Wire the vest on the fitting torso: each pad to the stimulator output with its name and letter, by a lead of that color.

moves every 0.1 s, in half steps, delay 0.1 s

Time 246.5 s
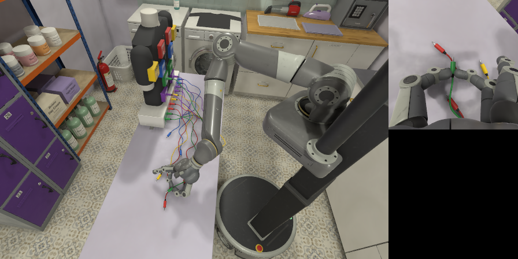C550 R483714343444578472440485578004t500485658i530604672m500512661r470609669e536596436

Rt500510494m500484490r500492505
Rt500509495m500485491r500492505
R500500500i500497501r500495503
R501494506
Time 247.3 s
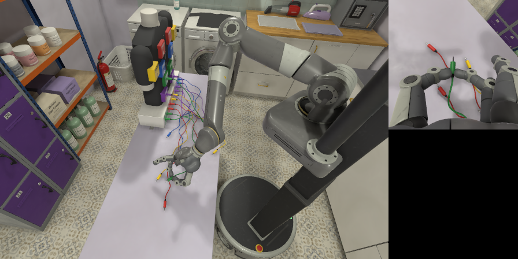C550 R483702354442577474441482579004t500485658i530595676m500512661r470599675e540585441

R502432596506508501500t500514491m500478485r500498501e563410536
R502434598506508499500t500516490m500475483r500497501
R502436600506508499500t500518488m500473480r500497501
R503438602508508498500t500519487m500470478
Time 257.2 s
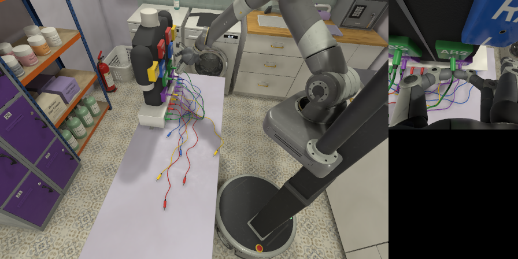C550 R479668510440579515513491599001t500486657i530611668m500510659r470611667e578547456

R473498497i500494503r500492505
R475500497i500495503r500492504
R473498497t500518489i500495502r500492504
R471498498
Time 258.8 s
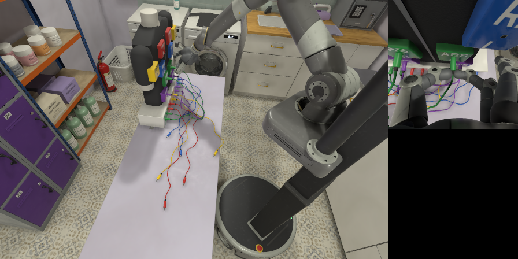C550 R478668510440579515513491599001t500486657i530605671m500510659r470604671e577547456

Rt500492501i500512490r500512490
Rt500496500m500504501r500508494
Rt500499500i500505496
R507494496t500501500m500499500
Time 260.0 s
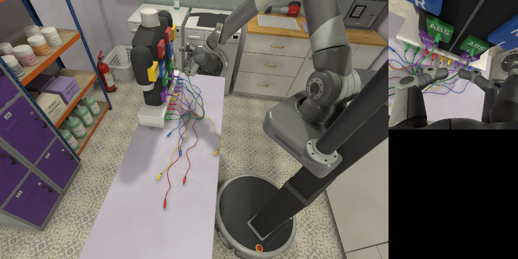C550 R493658492439578512486474595019t500478658i530625657m500520660r470624657e598533453

R522510389521464492500
R512520389520464488500
R503530389520464486500
R495534397519464484500e440486468
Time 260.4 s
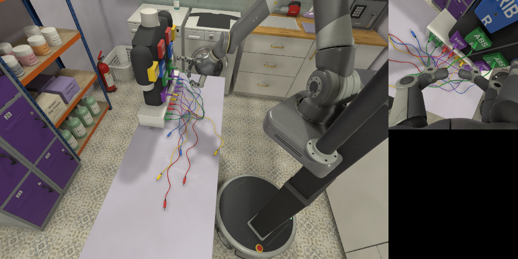C550 R499659468441580510459459582019t500478658i530625657m500520660r470624657e602528449

R490538410515468483500e424488461
R486540421513470483500
R482538432511472483500
R480536443509476484500
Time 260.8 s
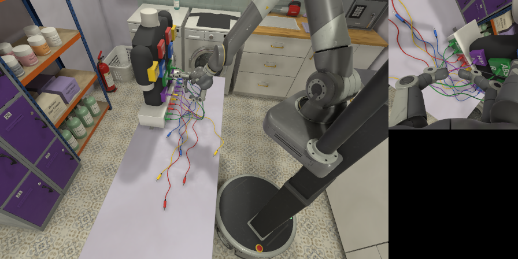C550 R497668447449586506435457562019t500478658i530625657m500520660r470624657e588526442

R481536449507478484500
R480540451507476484500
R477542456507476484500
R475544458507476484500
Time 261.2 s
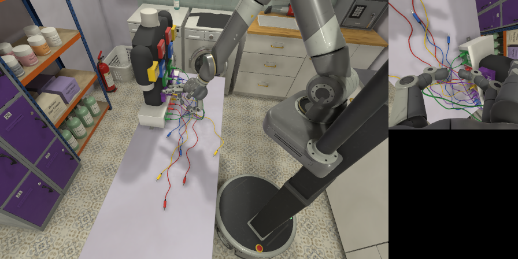C550 R493676435458591503420462546019t500478658i530625657m500520660r470624657e570527429

R469546459507474482500
R461562459506468480500e412550432
R451578459508462478500e407570438
R445590471510460478500e406588442
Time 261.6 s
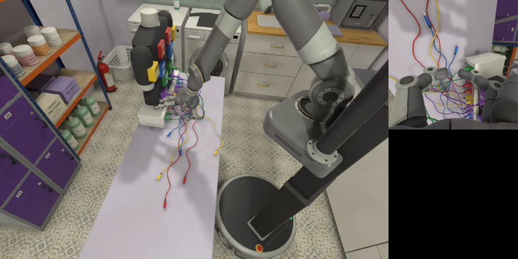C550 R486688426470595499408472526019t500478658i530625657m500520660r470624657e551534415

R439588484510462480500e416598452
R449576500507470484500e439590474
R462558514504480491500
R480532512504490497500
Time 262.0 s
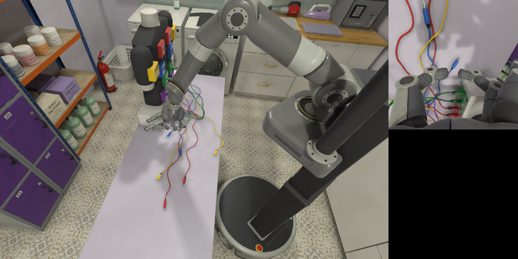C550 R474707422487599499401487498019t500478658i530625657m500520660r470624657e534555405

hold
hold
hold
R496530509500504500500
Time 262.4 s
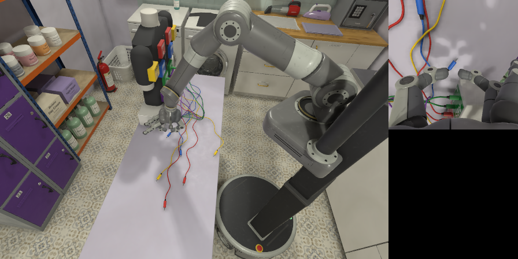C550 R472711424488599500401488493019t500478658i530625657m500520660r470624657e531560405

R493556514500506500500
R494554509
R496532503
R502512502
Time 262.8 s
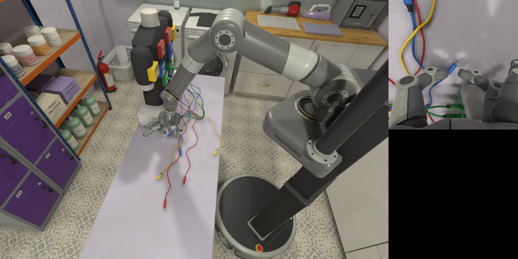C550 R471720426489599500401489496019t500478658i530625657m500520660r470624657e528567406

R502502502
hold
hold
Rt500503500m500496500
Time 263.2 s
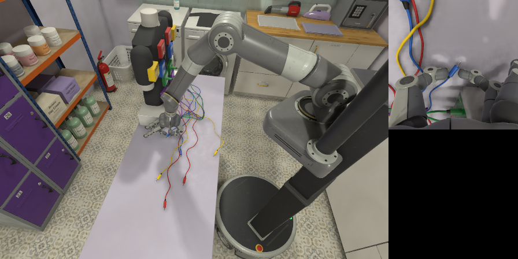C550 R471721426488599500401488496019t500478658i530625657m500520660r470624657e528569407

Rt500504500m500495500
Rt500504500m500495500
Rt500504500m500495500
Rt500503500m500495500
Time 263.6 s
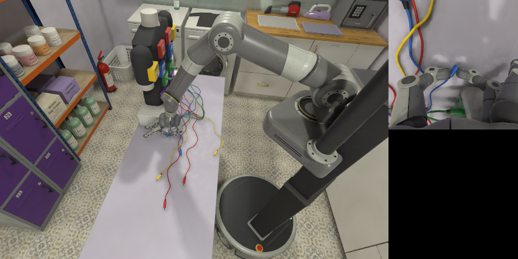C550 R471721426488599500401488496011t500481658i530625657m500516660r470624657e528569407

R500500500t500503500m500498500
Rt500501499i500499501m500497498
Rt500504496i500494505m500491494r500497503
Rt500508495i500493506m500485491r500493506
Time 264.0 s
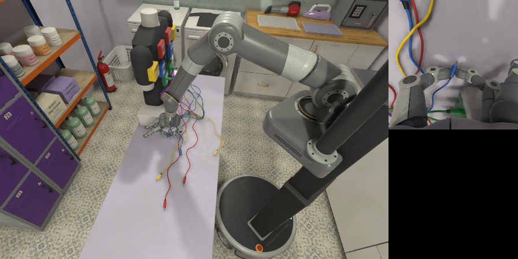C550 R471721426488599500401488496007t500483658i530624657m500513660r470624657e528569407

Rt500508495i500492506m500486492r500491508
Rt500510495i500492506m500486492r500492507
Ri500492506r500492506
Ri500492505r500492505
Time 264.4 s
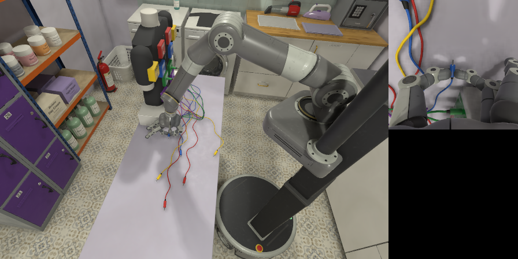C550 R471721426488599500401488496004t500484657i530615665m500511659r470615665e528569407

Ri500492505m500485492r500494504
Ri500492505r500494504
Ri500492505r500492505
R500500498i500492505r500494503
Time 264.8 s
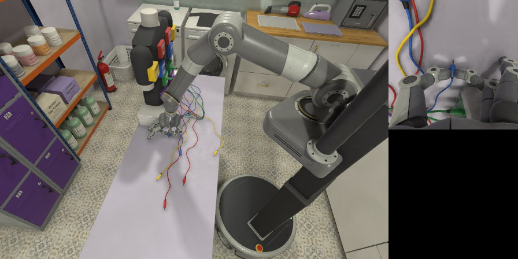C550 R471721426488599500401488496004t500484657i530606671m500511659r470607670e528569407

R501494487500502500500i500492504r500497502
R503488475500504500500r500498501
R502490459500508500500i500496502r500497502
R502496449500512500500i500497501r500498501
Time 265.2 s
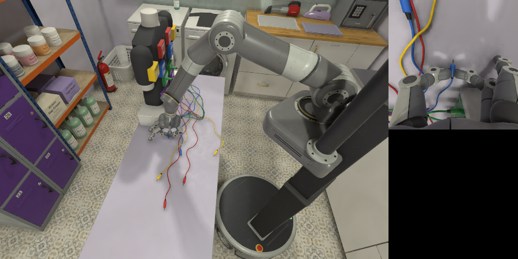C550 R471720422488599500401488498004t500484657i530597675m500511659r470602673e528567405

R501498445500514500500
R501500445500516500500
R503500444500516500500
R501500447500514500500
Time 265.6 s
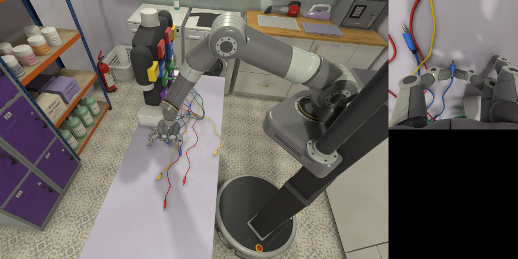C550 R471720410488599502401488510004t500484657i530594676m500511660r470601674e527566395

R499506457500508500500
R500512471500504500500
R499508486
R499502496t500511494m500483490r500499500
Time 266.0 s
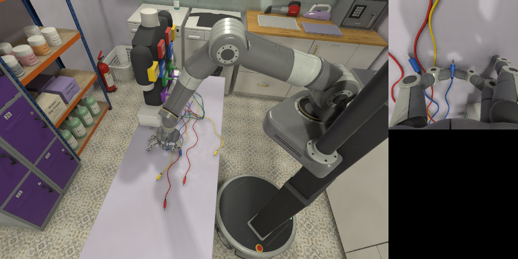C550 R471721402488599502402488515004t500484657i530595676m500511660r470601674e526566386

hold
hold
Rr500497501
hold
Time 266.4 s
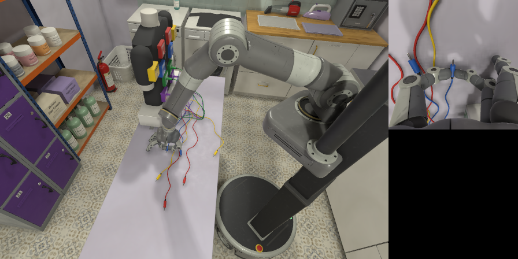C550 R471721402488599502402488515004t500484658i530595676m500511660r470598675e526566386

R502502500r500496502
hold
hold
R500500500
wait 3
Ri500501500m500484491r500500499
Rt500505497i500506497m500491495r500506497
Rt500499499i500515492m500502499r500519489
